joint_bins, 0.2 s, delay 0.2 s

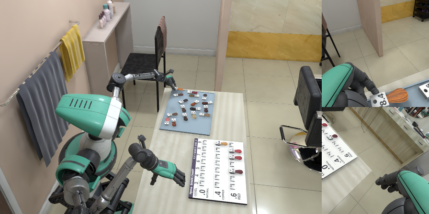R joints 123 55 -62 99 -86 97 -155, 501 -206 1171, 1 1 -100, 92 38 1, 96, tips 15 -12 123, 21 106 124, 4 106 125, -13 107 122, -28 104 102. L joints 76 117 -88 67 97 -30 62, 254 877 880, 49 4 -87, 9 -100 1, 10, tips 15 -30 124, 15 -67 125, 7 -44 68, -10 -40 61, -21 -40 55. Torso joints 160. Base. Camera 735 -1010 2191, -24 76 -61, 96 28 -2

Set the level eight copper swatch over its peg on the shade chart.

128 128 128 128 128 128 128 255 128 128 128 128 128 128 128 128 128 128 128 128 128 128 128 122 132 135 137 121 127 140 0 129 128 128 128 128 128 128 128 128 127 127 128 128 128 128 128 128 128 128
